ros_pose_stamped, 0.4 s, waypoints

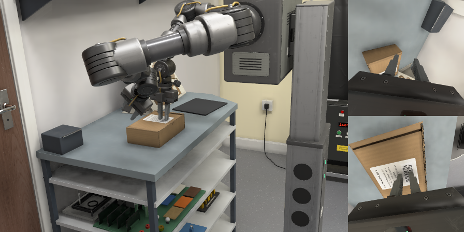R 481 -42 81, 6 5 -100, -100 2 -6, 18. L 510 169 166, 63 -35 -70, 74 -2 67, 39. Base. Camera -297 1376 628, 43 -84 -32, -90 -44 -5
right_pose: {position: {x: 0.4805, y: -0.0422, z: 0.0810}, orientation: {x: -0.701, y: 0.712, z: -0.003, w: 0.042}}
right_gripper: {position: 0.0180}
left_pose: {position: {x: 0.5103, y: 0.1692, z: 0.1662}, orientation: {x: 0.700, y: 0.599, z: 0.137, w: 0.365}}
left_gripper: {position: 0.0391}
base: {forward: 0.0000, left: 0.0000, turn_left: 0.000}

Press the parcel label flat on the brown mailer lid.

right_pose: {position: {x: 0.4818, y: -0.0602, z: 0.1222}, orientation: {x: -0.710, y: 0.703, z: 0.012, w: 0.035}}
right_gripper: {position: 0.0261}
left_pose: {position: {x: 0.5111, y: 0.1692, z: 0.1657}, orientation: {x: 0.700, y: 0.599, z: 0.136, w: 0.364}}
base: {forward: -0.0001, left: 0.0000, turn_left: 0.000}
